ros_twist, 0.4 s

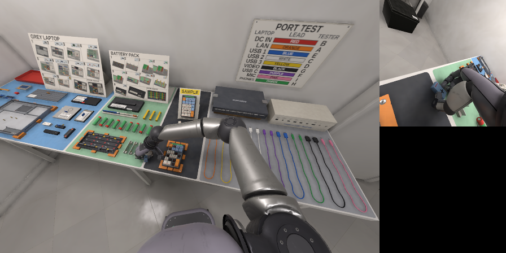R 425 175 3, 0 1 -100, -5 100 1, 6, tips 15 24 91, 15 51 92, 5 36 62, -8 34 56. Base. Head -8 52. Camera 125 -11 616, 61 -9 -79, -14 -99 0

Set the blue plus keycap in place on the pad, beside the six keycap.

twist: {linear: {x: 0.002, y: -0.002, z: 0.024}, angular: {x: 0.00, y: 0.00, z: 0.00}}
gripper: {position: 0.002}
thumb: {thumb_x: 0.000, thumb_y: 0.000, thumb_z: -0.004}
index: {index_x: 0.001, index_y: -0.002, index_z: -0.005}
middle: {middle_x: 0.000, middle_y: 0.000, middle_z: -0.007}
ring: {ring_x: 0.000, ring_y: 0.000, ring_z: -0.005}
cmd_vel: {linear: {x: 0.000, y: 0.000}, angular: {z: 0.000}}
head: {pan: 0.00, tilt: 0.00}
